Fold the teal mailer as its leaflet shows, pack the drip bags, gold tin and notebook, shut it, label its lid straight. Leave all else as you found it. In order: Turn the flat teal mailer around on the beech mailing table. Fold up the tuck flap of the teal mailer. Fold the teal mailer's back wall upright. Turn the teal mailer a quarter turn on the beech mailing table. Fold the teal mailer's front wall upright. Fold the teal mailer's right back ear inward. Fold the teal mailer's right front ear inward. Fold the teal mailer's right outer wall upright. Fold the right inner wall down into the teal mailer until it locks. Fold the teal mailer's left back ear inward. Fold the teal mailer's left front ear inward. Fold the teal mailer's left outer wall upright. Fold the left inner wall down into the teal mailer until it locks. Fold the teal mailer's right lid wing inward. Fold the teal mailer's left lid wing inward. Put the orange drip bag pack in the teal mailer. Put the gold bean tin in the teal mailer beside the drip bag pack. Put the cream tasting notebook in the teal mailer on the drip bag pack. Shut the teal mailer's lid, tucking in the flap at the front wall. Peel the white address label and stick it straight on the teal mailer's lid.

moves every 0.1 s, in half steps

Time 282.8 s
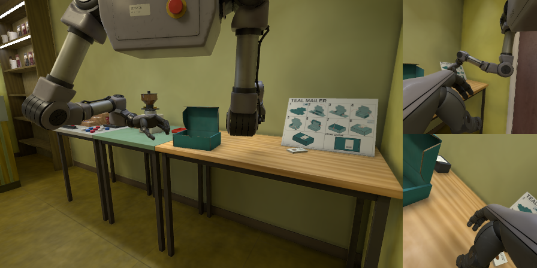C512 R563554509500600500533500594064t515508624i524587626m505586625r489540567l473538559e530528413 L454547463557561444418544464048t515484624i523421625m505422625r486421622l465421609e383517407

Rt500483500i501514501m500515501r500515543l500504532
Rt500482498i501513499m500518500r497546553l494531548
Rt500488498i501509498m500514499r495560538l487564534
Ri501505498r496548515l488557514
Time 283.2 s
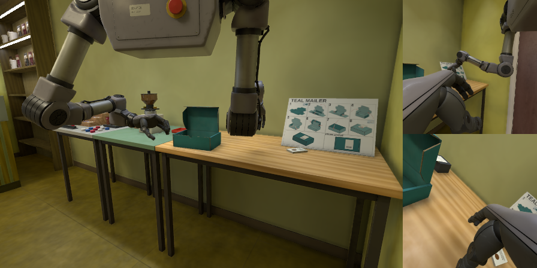C512 R563554509500600500533500594096t515489623i525600626m505605625r486587623l465579609e530528413 L454547463557561444418544464048t515484624i523421625m505422625r486421622l465421609e383517407

Rm500503500r498525501
Rr499513498l498510497
Rt500503501i500503499m500499500r500505499
R510500500500498500500t500504501i500502499m500499500r500501499
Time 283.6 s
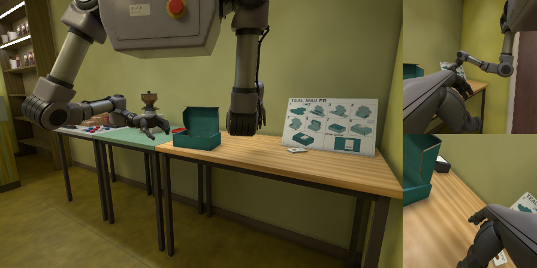C512 R563554509500600500533500594096t515489623i525601626m505606625r484604622l461600605e530528413 L454547463557561444418544464048t515484624i523421625m505422625r486421622l465421609e383517407

R524502502500494500500r500501500l500501499
R549504503500486500500t500503501i500500499m500497500r500498500l500499501
R571506505500480500500t500503501i500503499m500499500r500496500l500498501
R589506505500476500500t500508502i500502500m500498501
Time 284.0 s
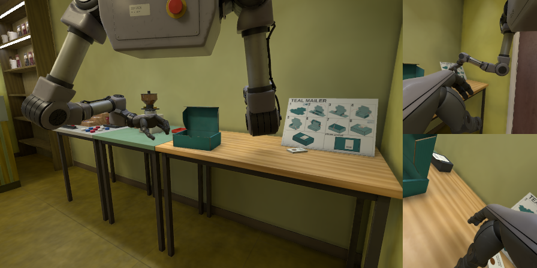C512 R575555510500600500522500597093t515493625i525598627m505604625r484601622l461598605e545528411 L454547463557561444418544464048t515484624i523421625m505422625r486421622l465421609e383517407

R597506507500474500500t500502500i500505499m500498500r500500499
R603510508500472500500t500502500i500500499m500495500r500499500l501498501
R603510508502472500500t500500499r500497500
R603510506502472500500t500502499i500499499m500495500r501494500l501497502
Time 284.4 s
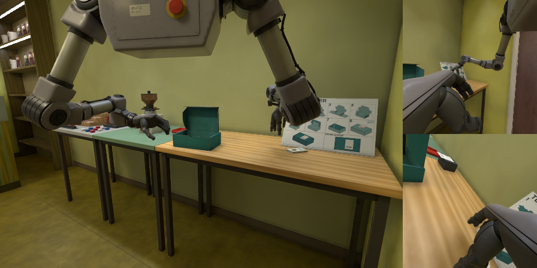C512 R596557511500600500502500600086t515497625i525596627m505600625r485599622l462596606e573519409 L455547463557561444418544464048t515484624i523421625m505422625r486421622l465421609e383517407

R603508506500472500500t500503499i500502498m500495500
R601512508500472500500t500503500i500500498m500495500r500496500l501497501
R589518507501476502500i500500499m500499500r500499500l500501500
R569532504502480500500t500507501i500503499m500499500r500499500l500501500
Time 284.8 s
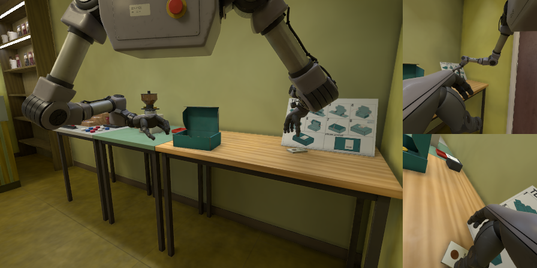C512 R616561513500600500483500598080t515500625i525595626m505595625r485594622l463591608e588508415 L455547463557561444418544464048t515484624i523421625m505422625r486421622l465421609e383517407

R549544501500486500500t500501500i500505499m500498500r500498500l500501500
R527548500500492500500i500500499m500497500
R512544501
R502530500i500497500
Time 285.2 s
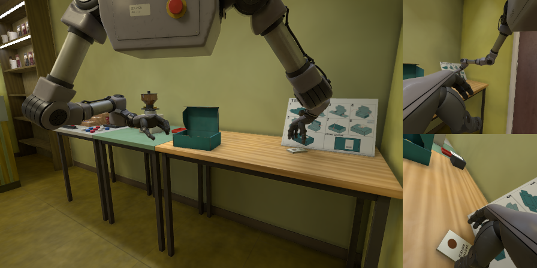C512 R622570513499600500477500597078t515501625i525596626m505593625r485593622l463591608e588507422 L455547463557561444418544464048t515484624i523421625m505422625r486421622l465421609e383517407

Ri500496500
Rt500506500i500498500m500498500
Rt500501500i500500499m500499500
Ri500501500
R498504500i500498500r500499500
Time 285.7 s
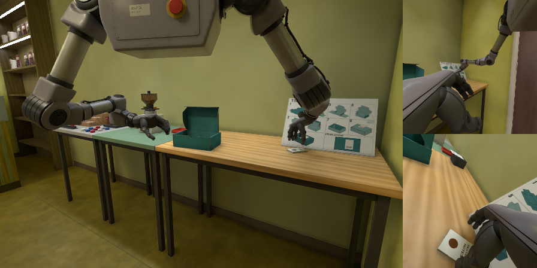C512 R622571513500600500477500597074t515503625i525594625m505592625r485592622l463591608e587507423 L454547463557561444418544464048t515484624i523421625m505422625r486421622l465421609e383517407

R499512498500502500500t500499500i500499500l500499500
R497524497t500502500i500495500m500498500r500497500l500498501
R497536497500504498500t500503500i500499500m500499500r500496500l500498501
R497544497t500509500i500497500m500497500
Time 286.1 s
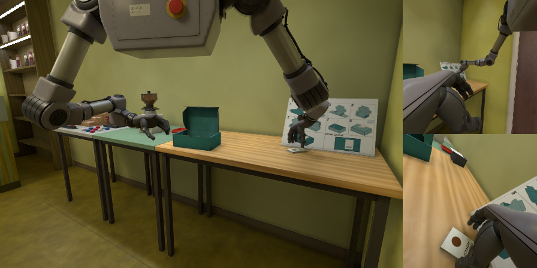C512 R621575512500600500479500598072t515504625i524590625m505590625r485590622l463588609e585509423 L455547463557561444418544464048t515484624i523421625m505422625r486421622l465421609e383517407

R499544498t500502500i500498500m500497500l500499500
R500534500t500501500m500499500r500499500
R500524502t500506500i500494500m500497500
R500512500t500499500i500498500m500499500l500501499
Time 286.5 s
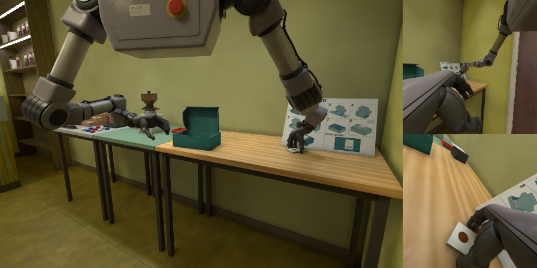C512 R621582512500600500480500598066t515507625i524588625m505588625r486588622l464584610e583510426 L454547463557561444418544464048t515484624i523421625m505422625r486421622l465421609e383517407

Rl499504499
Rt500503500i500498500m500497500r500496500l500501499
Rt500504500i500495500m500495500r500495500l500500499
Rr500495500
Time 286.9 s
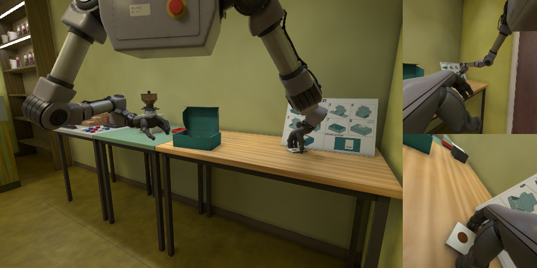C512 R621582513501600500480500598064t516507624i524585625m505586625r486585622l464584610e583510427 L455547463557561444418544464048t515484624i523421625m505422625r486421622l465421609e383517407

Rt499505500i500495500m500495500r500495500l501497499
Ri500495500m500495500r500495500l501497500
Rm500495500r500495500l501496500
Rt500505500i500495500m500495500r500495500l501495500
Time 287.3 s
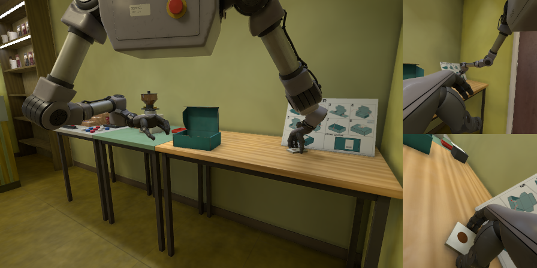C512 R621582513501600500480500598059t515508624i524583625m505580625r486579622l465581610e583510427 L455547463557561444418544464048t515484624i523421625m505422625r486421622l465421609e383517407

Rt500505500m500495500r500495500
Ri500495500m500495500r500495500l501496500
Rt500506500m500496500r500495500l501496500
Rt500501500i500495500m500495500r500499500l501495500
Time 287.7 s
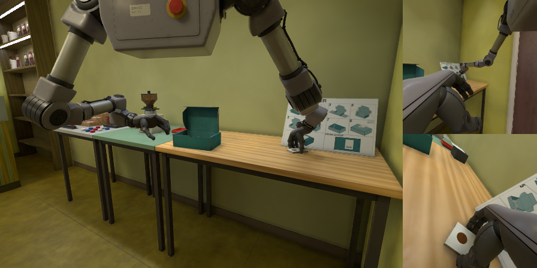C512 R621582513501600501480500598055t515508624i524581625m505575625r487574622l466575609e583510427 L455547463557561444418544464048t515484624i523421625m505422625r486421622l465421609e383517407

Rm500501500r500501500l501496500
Ri500495500l501496500
Ri500495500l501495500
Rl501495500
Ri500495500l501495500
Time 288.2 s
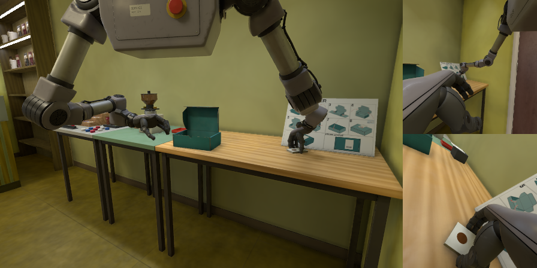C512 R621582513500600501480499598055t515508624i523579626m505576625r487575622l468568609e583510427 L455547463557561444418544464048t515484624i523421625m505422625r486421622l465421609e383517407

Rl501495500
Ri500495500l501495500
Ri499494500l501495500
Rl501495500
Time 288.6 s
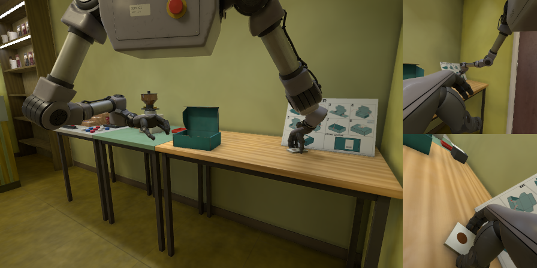C512 R621582513500600501480499598054t515508624i523578626m505576625r487575622l469562609e583510427 L455547463557561444418544464048t515484624i523421625m505422625r486421622l465421609e383517407

Rl501494500
Ri499493499l501494500
Rl501494500
Rl501495500
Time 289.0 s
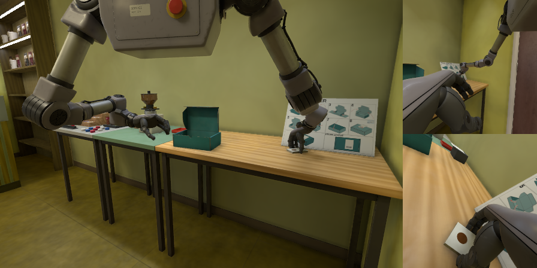C512 R621582513500600501480499598052t515508624i523575626m505576625r487575622l470555610e583510427 L455547463557561444418544464048t515484624i523421625m505422625r486421622l465421609e383517407

Rt500507500i500498500m500499500r500499500l497513500
Rt500514499i500495499m500497499l496517500
Rt501520498i499491498m500496499r500498500
Rt501520498i499490498m500495499r500497499
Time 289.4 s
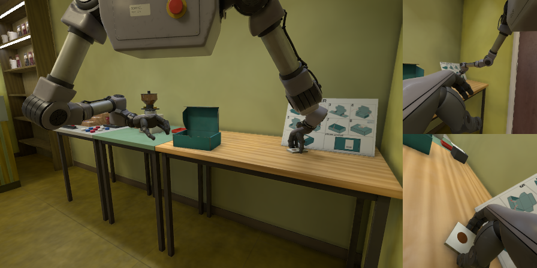C512 R621582513500600501480499598050t515511624i523575625m505575625r487575622l467569610e583510427 L455547463557561444418544464048t515484624i523421625m505422625r486421622l465421609e383517407

Rt501520498i499488498m500494499l500500499
hold
Rl500499500
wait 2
R497502495
R497494495
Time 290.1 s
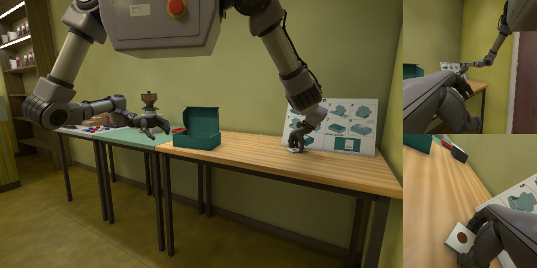C512 R621582512501600500480500598049t515511624i523574625m505575625r487574621l467569609e583510426 L455547463557561444418544464048t515484624i523421625m505422625r486421622l465421609e383517407

R499474498
R500452500
R499434498500504500500
R489428493500508500500
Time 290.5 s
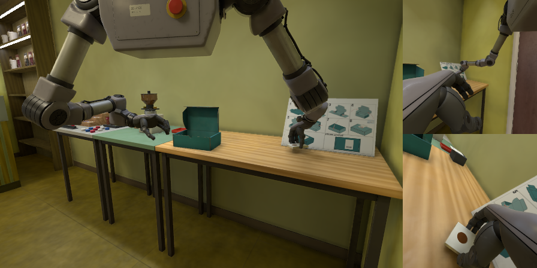C512 R621573512501600500481500598049t515511624i523574625m505575625r487574621l467569609e586509421 L455547463557561444418544464048t515484624i523421625m505422625r486421622l465421609e383517407

R475438486500514500500
R460452476500522502500
R448472467500528502500
R441482463500534500500
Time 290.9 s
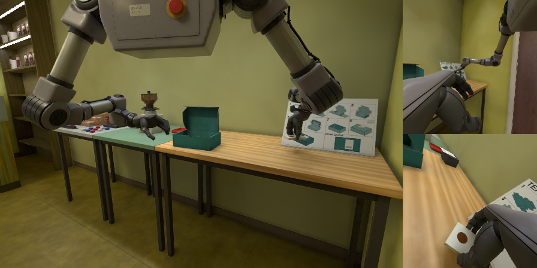C512 R613563507501600500496500600049t515511624i523574625m505575625r487574621l467569609e587509407 L455547463556561444418544464048t515484624i523421625m505422625r486421622l465421609e383517407

R437488462500536500500
R435490462500538502500
R435490462500538502500
R437488462500536500500
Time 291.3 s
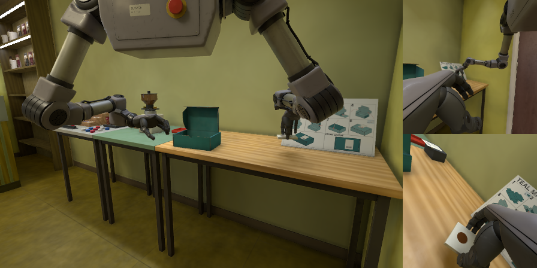C512 R600560499500600500522500597049t515511624i523574625m505575625r487574621l467569609e578515396 L454547463556561444418544464048t515484624i523421625m505422625r486421622l465421609e383517407

R437488462500536500500
R439488463500536500500
R437488462500536500500
R437488462500536500500
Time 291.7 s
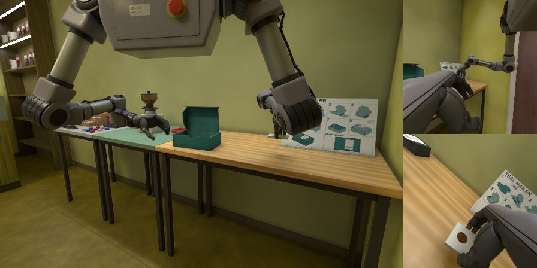C512 R587557491501600500547499588049t515511624i523574625m505575625r487574621l467569609e561522390 L455547463556561444418544464048t515484624i523421625m505422625r486421622l465421609e383517407

R437488462500536502500
R437488462498536501500
R440490465498534500500
R446492469498530500500
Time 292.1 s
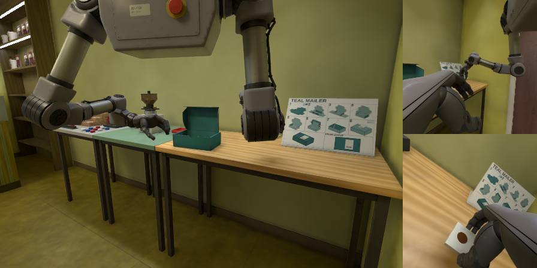C512 R574555483500600500569499573049t515511624i523574625m505575625r487574621l467569609e534527390 L454547463556561444418544464048t515484624i523421625m505422625r486421622l465421609e383517407

R458494476498524500500
R475496484498516500500
R487498493500508500500
hold
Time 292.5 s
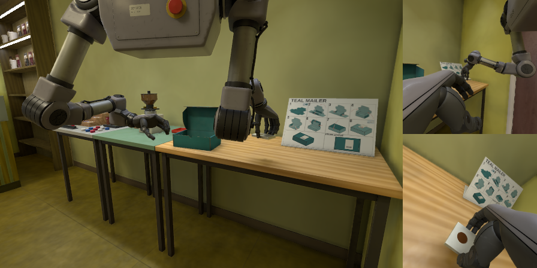C512 R567554479501600500578500563049t515511624i523574625m505575625r487574621l467569609e519526391 L454547463556561444418544464048t515484624i523421625m505422625r486421622l465421609e383517407

R500500500
hold
hold
hold
B501502504
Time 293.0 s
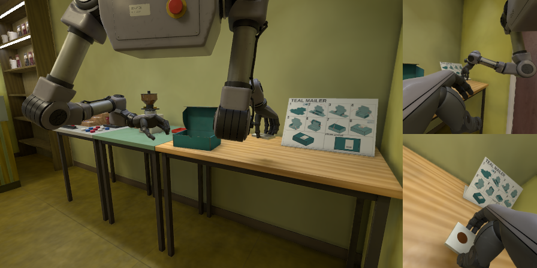C512 R567554479501600500578500563049t515511624i523574625m505575625r487574621l467569609e519526391 L454547463557561444418544464048t515484624i523421625m505422625r486421622l465421609e383517407

B503508515
B506517531
R496500501 B508526548
B510532559
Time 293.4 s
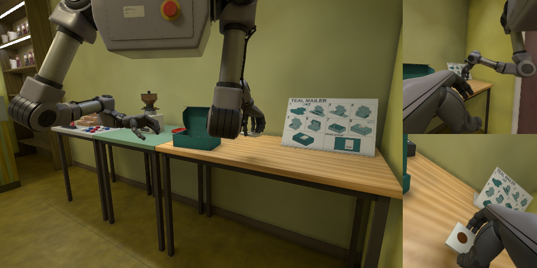C512 R552554492500600500571500571049t515511624i523574625m505575625r487574621l467569609e514526397 L441547464562561450422544456048t515484624i523421625m505422625r486421622l465421609e377517403

B511536567
B512538572
B512537570
B512535566
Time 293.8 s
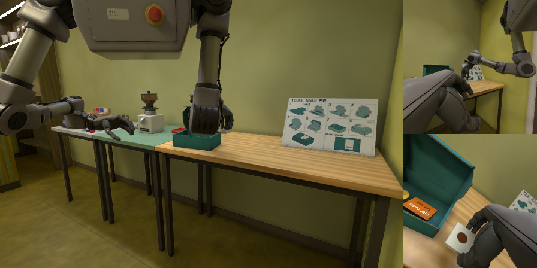C512 R518554512501600500555500584049t515511624i523574625m505575625r487574621l467569609e500526412 L415547462571561464432544441048t515484624i523421625m505422625r486421622l465421609e365517390

B510530557
B507522542
B504513526
B502505511
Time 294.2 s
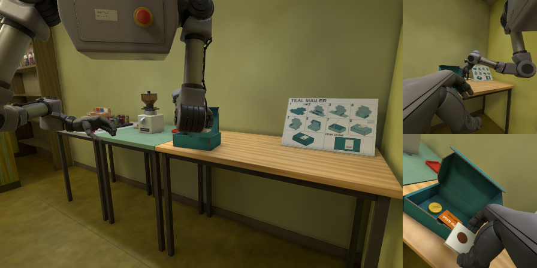C512 R497554520501600500545500589049t515511624i523574625m505575625r487574621l467569609e490526419 L401547459574561472439544434048t515484624i523421625m505422625r486421622l465421609e359517380

hold
hold
hold
hold
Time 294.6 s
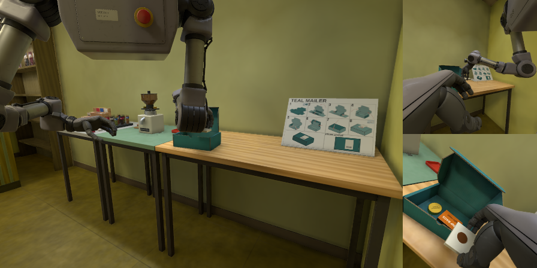C512 R498554520500600500545500589049t515511624i523574625m505575625r487574621l467569609e490526420 L401547459574561472439544434048t515484624i523421625m505422625r486421622l465421609e359517380

Rt502520498r500498500
hold
hold
R497502514
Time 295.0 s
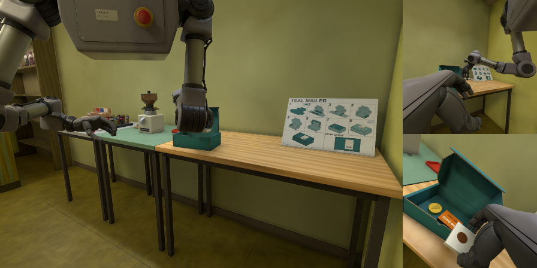C512 R498554520500600500545500589049t515511624i523574625m505575625r487575622l467569609e490526420 L401547459574561472439544434048t515484624i523421625m505422625r486421622l465421609e359517380

R495504530
R489508553
R488514569
R489524580
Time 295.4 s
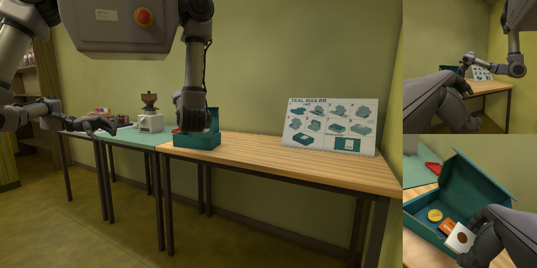C512 R496556532500600500545500589049t515511624i523574625m505575625r487575622l467569609e490528429 L401547459574561472439544434048t515484624i523421625m505422625r486421622l465421609e359517380

R493534581
R499548566
R505558548
R508562529
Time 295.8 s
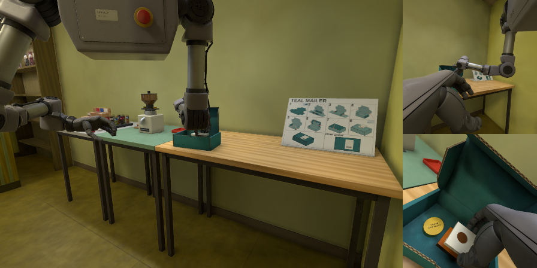C512 R496567545500600500545500589049t515511624i523574625m505575625r487575622l467569609e493528442 L401547459574561472439544434048t515484624i523421625m505422625r486421622l465421609e359517380

R506558516
R503544507
R500532502
R500520500
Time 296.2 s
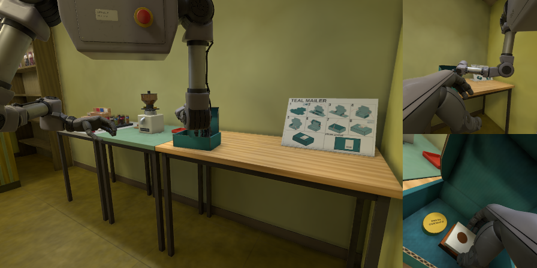C512 R496575546501600500545500589049t515511624i523574625m505575625r487575622l467569609e494528443 L401547459574561472439544434048t515484624i523421625m505422625r486421622l465421609e359517380

R500512500
R500506500
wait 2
Rt501515498i499492499m500496499r500498500
R500500500500498502500t500505500i500497500m500498500r500499500
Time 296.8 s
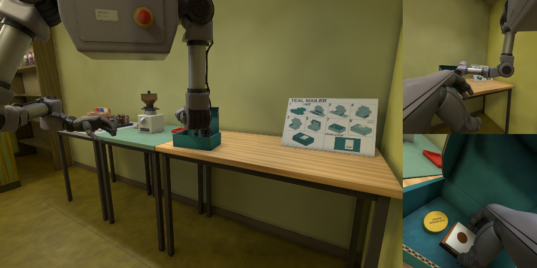C512 R496577546501600500545500589049t515511624i523575625m505575625r487575622l467569609e494528443 L401547459574561472439544434048t515484624i523421625m505422625r486421622l465421609e359517380

Rt500499500i500501500m500501500r500501500
R500500498
R500496498l500501500
R500490498t500501500m500501500r500501500l500502500
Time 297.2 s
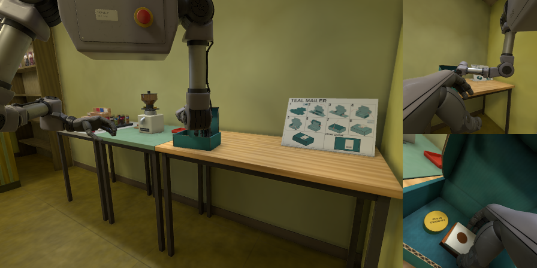C512 R496576546500600500544500590052t515509624i523576625m505576625r487576622l467569609e495528443 L401547459574561472439544434048t515484624i523421625m505422625r486421622l465421609e359517380

R500480500t500498500i500502500m500503500r500503500l499504500
R500468498i500503500m500502500
R497448493t500495500i501508500m500506500r499507500l499506500
R496436483t500497500m500507500r499507500l498509500
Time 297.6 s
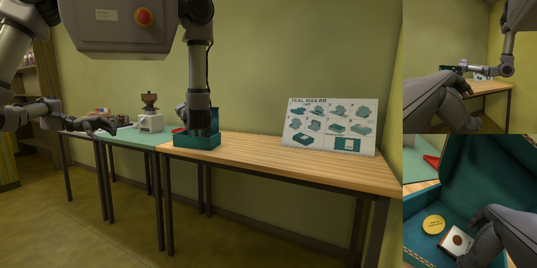C512 R496569546500600500544500590057t515507625i523580625m505579625r486579622l466573610e495529442 L401547459574561472439544434048t515484624i523421625m505422625r486421622l465421609e359517380

R495434462t500500499l498511500
R497442442t500503500l499507500
R503456427i500501500l499504500
R508470424r500501500l500502500
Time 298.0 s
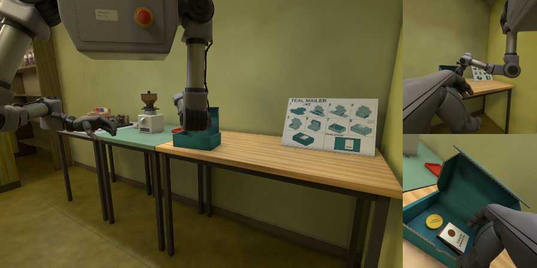C512 R496557535500600500544500590062t515508624i524584625m505585625r486585622l464584610e492528434 L401547459574561472439544434048t515484624i523421625m505422625r486421622l465421609e359517380

R509482436
R508490459
R505494479
hold
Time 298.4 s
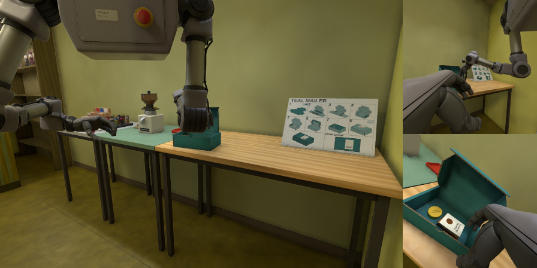C512 R497554525500600500544500590062t515508625i524585625m505585625r486585622l464585610e491527424 L401547459574561472439544434048t515484624i523421625m505422625r486421622l465421609e359517380

hold
hold
B501498496
B505495485
B510489469
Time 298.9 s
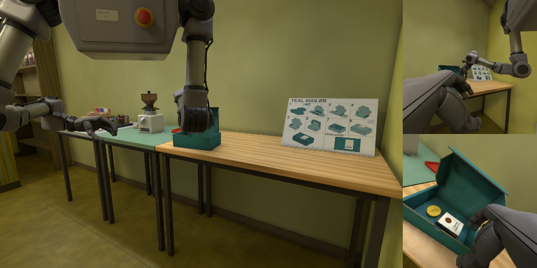C512 R500554524500600500546500589062t515508625i524585625m505585625r486585622l464585610e492527424 L403547460574561471438544435048t515484624i523421625m505422625r486421622l465421609e359517382

B515484452
B518479440
B520476432
B521475430
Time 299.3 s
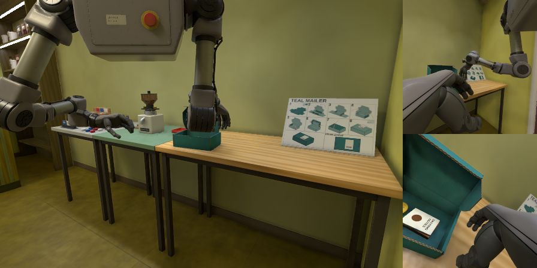C512 R523554523500600500560500580062t515508625i524585625m505585625r486585622l464585610e499527425 L417547476568561459428544446048t515484624i523421625m505422625r486421622l465421609e361517405

B521475430
B520478435
B517481445
B512486459
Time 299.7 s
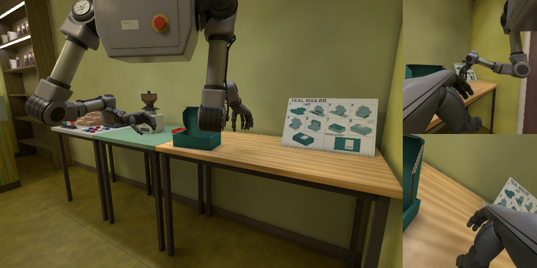C512 R550554517500600500574500568062t515508625i524585625m505585625r486585622l464585610e508527425 L436547491559561447419544460048t515484624i523421625m505422625r486421622l465421609e368517432

B507491475
hold
hold
hold
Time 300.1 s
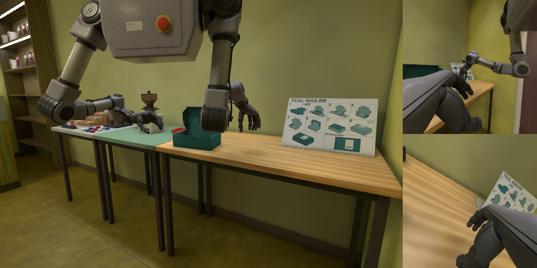C512 R555554514500600500577500564062t515508625i524585625m505585625r486585622l464585610e510527424 L441547493557561444418544464048t515484624i523421625m505422625r486421622l465421609e370517437

hold
hold
hold
R500500502501496504500
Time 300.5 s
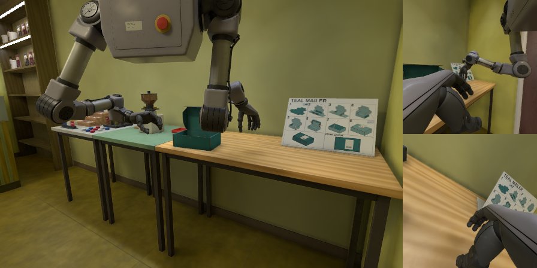C512 R555554514500600500577500564062t515508625i524585625m505585625r486585622l464585610e509527424 L441547493557561444418544464048t515484624i523421625m505422625r486421622l465421609e370517437

R497498505502492511500t500499500i500501500m500501500r500501500l500501500
R496496509504488517500
R493494513507484524500i500502500m500502500l500501500
R492494515506482528500t500499500i500501500m500501500r500501500l500501500
